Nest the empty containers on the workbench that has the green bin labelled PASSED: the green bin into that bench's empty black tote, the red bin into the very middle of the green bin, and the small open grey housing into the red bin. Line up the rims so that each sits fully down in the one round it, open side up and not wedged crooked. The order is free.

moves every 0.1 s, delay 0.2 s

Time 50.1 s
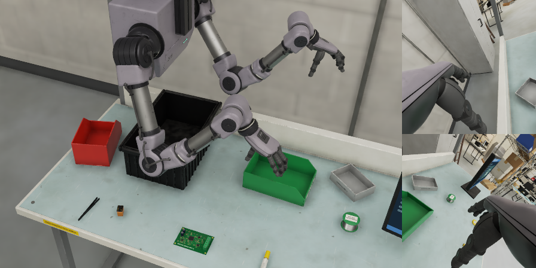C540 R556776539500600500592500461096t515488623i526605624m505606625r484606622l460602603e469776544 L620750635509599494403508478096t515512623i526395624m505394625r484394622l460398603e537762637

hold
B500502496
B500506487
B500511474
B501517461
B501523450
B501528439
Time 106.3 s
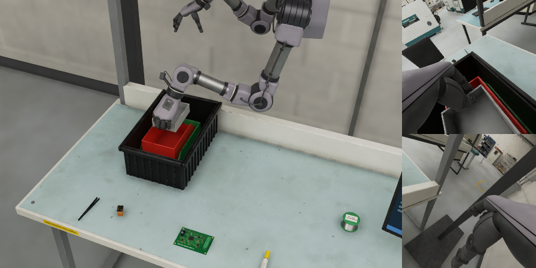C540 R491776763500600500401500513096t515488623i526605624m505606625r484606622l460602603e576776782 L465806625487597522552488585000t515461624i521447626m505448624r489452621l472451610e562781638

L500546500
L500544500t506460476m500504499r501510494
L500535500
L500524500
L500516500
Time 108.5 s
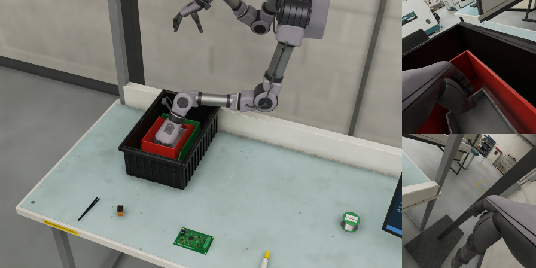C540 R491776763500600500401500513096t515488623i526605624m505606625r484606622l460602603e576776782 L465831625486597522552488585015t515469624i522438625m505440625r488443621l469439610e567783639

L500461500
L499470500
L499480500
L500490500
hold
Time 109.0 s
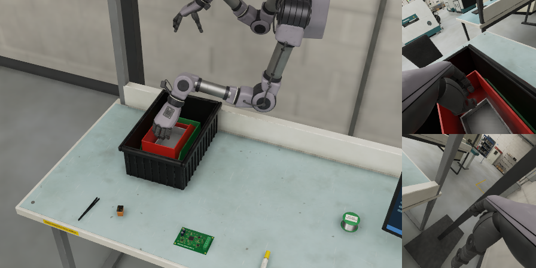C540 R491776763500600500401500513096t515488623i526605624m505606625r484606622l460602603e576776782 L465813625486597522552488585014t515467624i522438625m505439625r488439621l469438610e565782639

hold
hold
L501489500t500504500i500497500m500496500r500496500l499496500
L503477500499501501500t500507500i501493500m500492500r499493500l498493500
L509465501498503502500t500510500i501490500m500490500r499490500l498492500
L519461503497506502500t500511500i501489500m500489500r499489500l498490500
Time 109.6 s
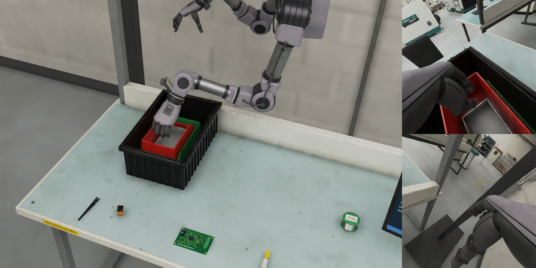C540 R491776763500600500401500513096t515488623i526605624m505606625r484606622l460602603e576776782 L466809625486597522552488585015t515468624i522438625m505438625r488438621l469437610e564782638

L531464506494509503500t500512500i501489500m500489500r499489500l498489500
L541472508492512504500t500512500i501489500m500489500r499489500l498490500
L548482509491514505500i501492500m500492500r499492500l498492500
L548490509492514506500t500505500
L545494508492514505500
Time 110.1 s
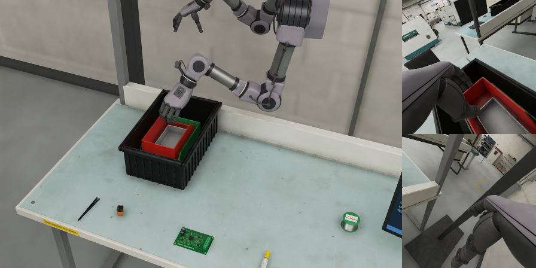C540 R491776763500600500401500513096t515488623i526605624m505606625r484606622l460602603e576776782 L478791627483597515563499578048t515484624i523422625m505422625r486422621l465421610e573784642

L541496507492512505500
L532497505494510504500
L521498504497506502500
L509499502499503501500
L503500501
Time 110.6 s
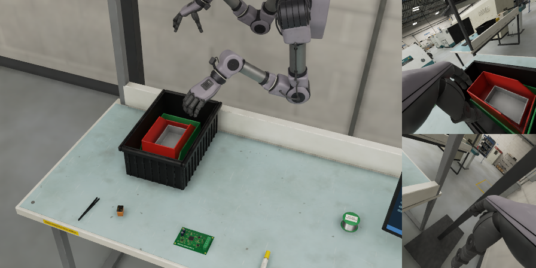C540 R491776763500600500401500513096t515488623i526605624m505606625r484606622l460602603e576776782 L500787630476597506578516560057t515489624i524417625m505417625r486417621l464417610e602782652

hold
hold
hold
hold
hold
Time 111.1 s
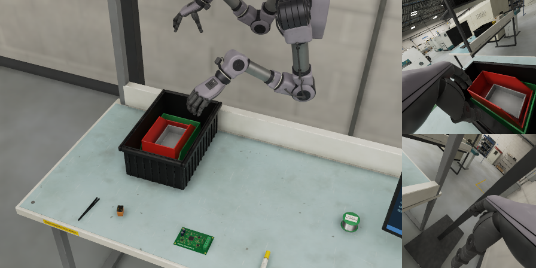C540 R491776763500600500401500513096t515488623i526605624m505606625r484606622l460602603e576776782 L503786631475597506580517558057t515489624i524417625m505417625r486417621l464417610e605781654

hold
hold
hold
hold
hold
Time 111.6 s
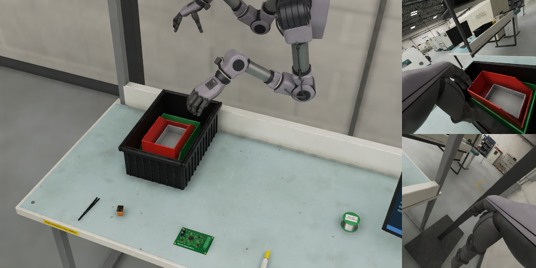C540 R491776763500600500401500513096t515488623i526605624m505606625r484606622l460602603e576776782 L503787631475597506580517558057t515489624i524417625m505417625r486417621l464417610e605781654

hold
hold
hold
hold
hold
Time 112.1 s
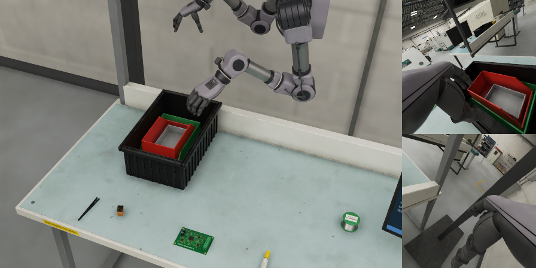C540 R491776763500600500401500513096t515488623i526605624m505606625r484606622l460602603e576776782 L503786631475597506580517558057t515489624i524417625m505417625r486417621l464417610e605781654

done
